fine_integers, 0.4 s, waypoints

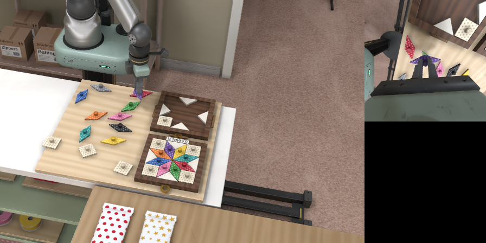R 338 299 94, 1 -1 -100, 89 46 0, 13. Camera 1719 621 1265, -73 -8 -68, -17 98 7
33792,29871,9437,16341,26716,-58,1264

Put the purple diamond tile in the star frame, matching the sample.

32278,41564,9124,16991,26388,1,0
